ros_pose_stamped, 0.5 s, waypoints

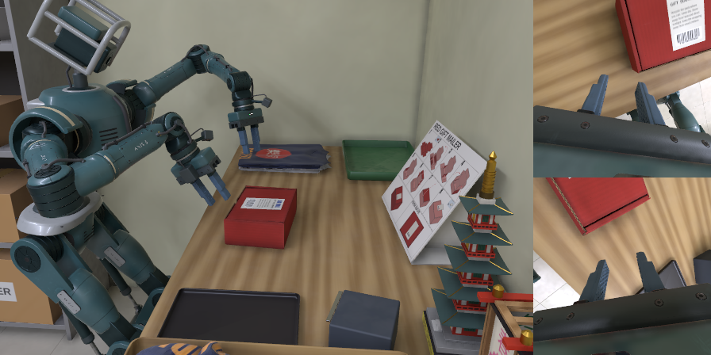R 467 -185 163, 50 11 -86, 85 -25 46, 41. L 477 170 181, 21 -18 -96, -50 -86 5, 40. Base. Camera 785 -1233 617, -17 92 -35, 98 18 -1
right_pose: {position: {x: 0.4671, y: -0.1854, z: 0.1628}, orientation: {x: 0.754, y: 0.600, z: 0.240, w: 0.116}}
right_gripper: {position: 0.0412}
left_pose: {position: {x: 0.4773, y: 0.1701, z: 0.1812}, orientation: {x: 0.957, y: -0.255, z: 0.124, w: 0.059}}
left_gripper: {position: 0.0399}
base: {forward: 0.0000, left: 0.0000, turn_left: 0.000}

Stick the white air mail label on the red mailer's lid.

finished: true
